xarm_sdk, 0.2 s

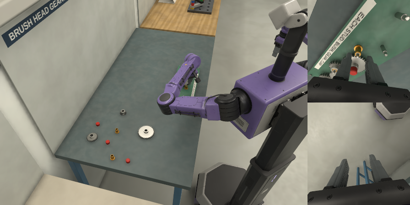R 363 -491 181, 0 0 -100, -9 100 0, 50. L 531 106 65, 24 -5 -97, 21 98 0, 34. Base. Camera -386 858 1063, 62 -34 -71, -50 -87 -1
right.set_servo_cartesian([362.8, -491.0, 180.6, 180.0, 0.2, -175.0])
right.set_gripper_position(452)
left.set_servo_cartesian([530.6, 106.5, 65.0, 180.0, 14.0, 167.6])
left.set_gripper_position(304)
base.move(0.0, 0.0, 0.0)

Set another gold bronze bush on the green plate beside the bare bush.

right.set_servo_cartesian([362.4, -490.8, 180.8, 180.0, 0.2, -175.0])
left.set_servo_cartesian([523.0, 149.0, 91.2, 180.1, 12.7, 167.6])
